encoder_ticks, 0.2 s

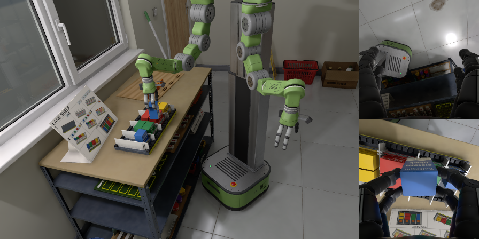R joints -12 16 37 64 109 160 72, 560 -95 207, -1 0 -100, 65 76 -1, 52, tips 18 -34 146, 18 34 146, -18 34 146, -18 -34 146. L joints 68 -21 53 81 119 149 -114, 213 529 143, 0 0 -100, 97 26 0, 126, tips 18 74 147, 18 -74 147, -18 -74 147, -18 74 147. Torso joints 823. Base. Camera 1125 1075 957, -44 -70 -56, -81 58 -10
1912,2231,2466,2774,3289,3874,2866,52,18,-34,146,18,34,146,-18,34,146,-18,-34,146,2827,1809,2651,2971,3407,3739,751,126,18,74,147,18,-74,147,-18,-74,147,-18,74,147,823,0,0,2048

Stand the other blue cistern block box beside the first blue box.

1881,2325,2368,2770,3342,3820,2934,37,18,-19,142,18,13,141,-18,12,141,-18,-12,140,2829,1808,2652,2971,3407,3740,749,126,18,74,147,18,-74,147,-18,-74,147,-18,74,147,823,0,0,2048
